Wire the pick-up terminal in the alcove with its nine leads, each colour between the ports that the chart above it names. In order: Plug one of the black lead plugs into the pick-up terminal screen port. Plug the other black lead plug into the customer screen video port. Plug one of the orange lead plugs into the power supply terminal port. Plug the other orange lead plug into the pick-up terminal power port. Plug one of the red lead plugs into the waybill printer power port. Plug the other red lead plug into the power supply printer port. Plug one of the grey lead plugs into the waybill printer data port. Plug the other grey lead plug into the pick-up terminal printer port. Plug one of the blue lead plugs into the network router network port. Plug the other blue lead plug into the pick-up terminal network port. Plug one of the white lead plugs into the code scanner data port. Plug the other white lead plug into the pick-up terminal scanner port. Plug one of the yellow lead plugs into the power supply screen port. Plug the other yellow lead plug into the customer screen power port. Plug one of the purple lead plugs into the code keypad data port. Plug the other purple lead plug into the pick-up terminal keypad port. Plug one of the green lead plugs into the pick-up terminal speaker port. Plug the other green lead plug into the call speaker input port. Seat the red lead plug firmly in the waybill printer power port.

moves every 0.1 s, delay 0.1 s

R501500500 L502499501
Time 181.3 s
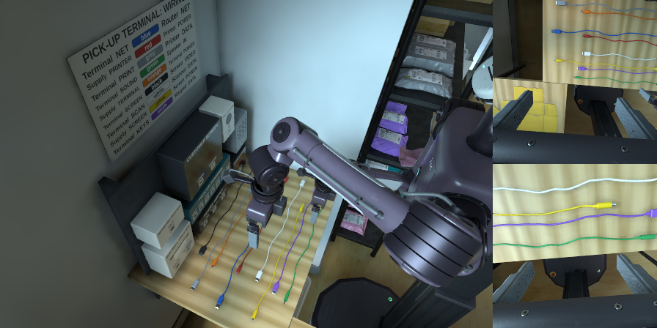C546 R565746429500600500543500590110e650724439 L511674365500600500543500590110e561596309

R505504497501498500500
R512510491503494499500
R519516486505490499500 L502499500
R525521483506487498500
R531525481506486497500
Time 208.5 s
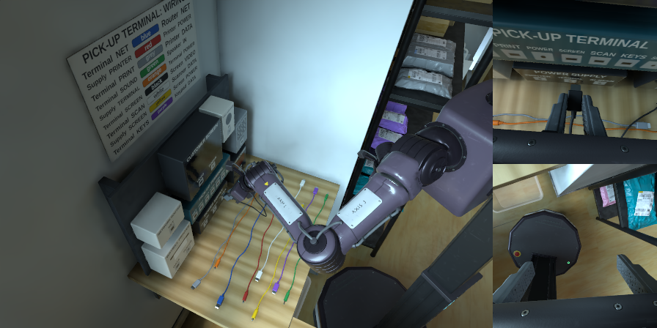C546 R628752457513599510562484577110e710709445 L482736438449582526544500590019e543669347

hold
hold
hold
hold
L497498501
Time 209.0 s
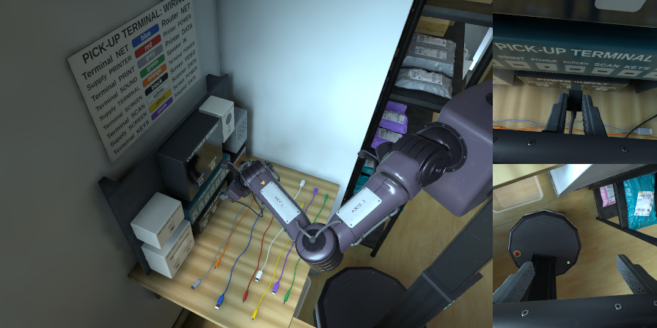C546 R628752457513599510562484577110e710709445 L480735438449582526544500590019e543669347

L493496502
L492497502
L493498502
L495498502
L497498502
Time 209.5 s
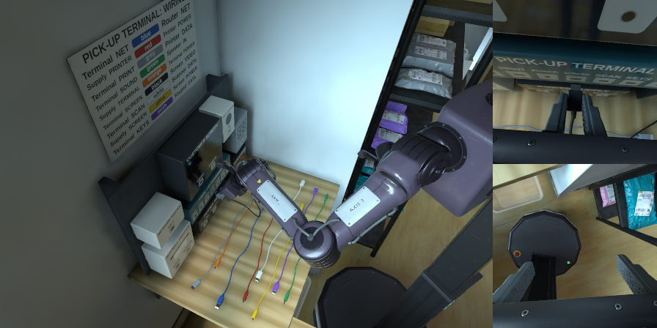C546 R628752457513599510562484577110e710709445 L476735439449582526544500590019e541670350

L498498502
L498499501
L497499501
L495498502
L494498503
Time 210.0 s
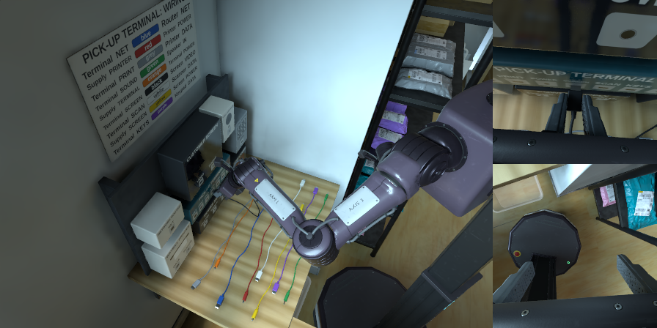C546 R628752457513599510562484577110e710709445 L474735440449582526544500590019e541670352

L492498504
L492498504
L491498505
L492498504501499502500
hold
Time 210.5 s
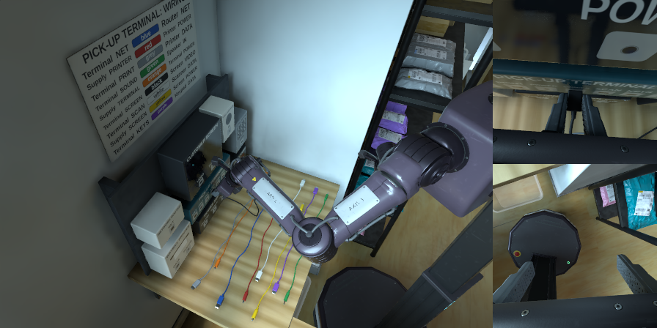C546 R628752457513599510562484577110e710709445 L473735440450583525544500590019e540672354

L497498502
L499498500
L501498500
L502498499
hold
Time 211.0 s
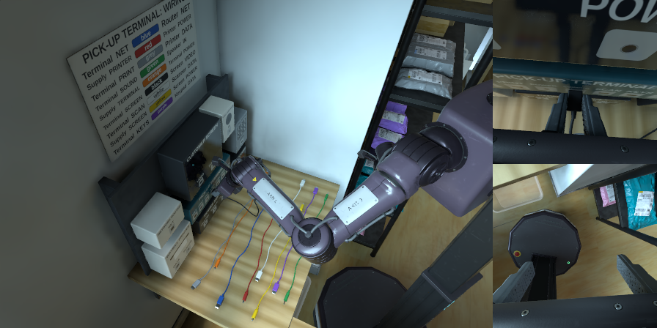C546 R627752457513599510562484577110e710709445 L473735440449582525544500590019e541671353

hold
L502498500500500500511
hold
hold
hold
